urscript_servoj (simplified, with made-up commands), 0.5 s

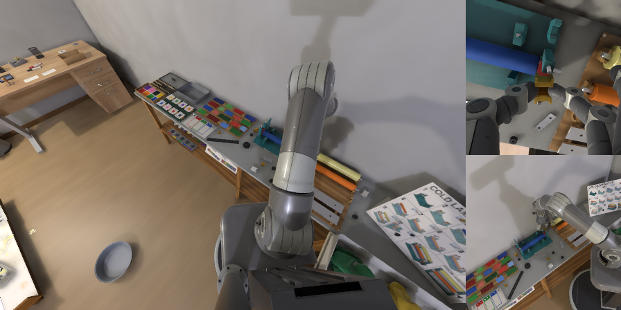R joints 12 50 -31 93 18 54 50, 555 -327 129, 0 0 -100, -52 -86 0, 13, tips 0 -19 174, 30 95 177, 0 17 176, -30 100 175. Torso joints 846. Base. Camera 10 151 897, 54 -4 -84, -8 -100 0
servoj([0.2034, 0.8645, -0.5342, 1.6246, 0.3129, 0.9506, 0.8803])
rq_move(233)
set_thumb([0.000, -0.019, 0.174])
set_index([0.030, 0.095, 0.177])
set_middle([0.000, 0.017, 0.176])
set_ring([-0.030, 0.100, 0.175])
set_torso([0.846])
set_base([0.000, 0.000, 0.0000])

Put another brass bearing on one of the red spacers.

servoj([0.1619, 0.8807, -0.5823, 1.6233, 0.3338, 0.9596, 1.0041])
rq_move(254)
set_thumb([0.000, -0.002, 0.167])
set_index([0.030, 0.094, 0.177])
set_middle([0.000, -0.012, 0.162])
set_base([0.000, 0.000, 0.0002])
